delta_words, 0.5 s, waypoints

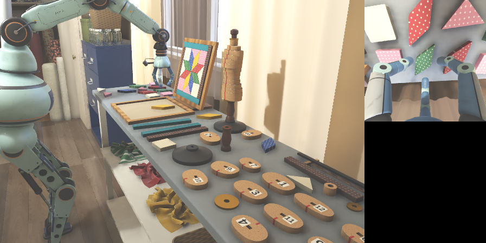R -111 350 1608, 0 100 0, 15 1 99, 57, tips 0 -37 147, 31 18 147, -31 18 147. Base. Camera 394, 0 33 94, 100 1 0

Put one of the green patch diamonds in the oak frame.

R right 2 down 27 near 2 close 5t500503500i497498500m503498500
